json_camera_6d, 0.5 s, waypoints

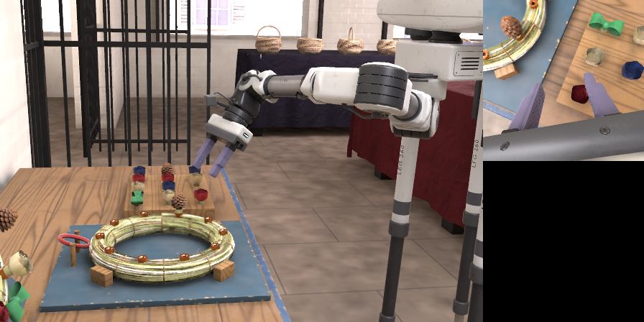R -82 14 1341, -52 85 -11, -65 -31 69, 52. Base. Camera 482, 2 -97 -26
{"arm": {"position": [-0.082, 0.014, 1.341], "rotation": [-0.555, -0.429, -0.713, -0.650, -0.311, 0.693], "gripper": 0.052}, "base": [0.000, 0.000, 0.000]}

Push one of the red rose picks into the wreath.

{"arm": {"position": [-0.078, 0.026, 1.377], "rotation": [-0.524, -0.664, -0.533, -0.527, -0.239, 0.815], "gripper": 0.052}, "base": [0.000, 0.000, 0.000]}
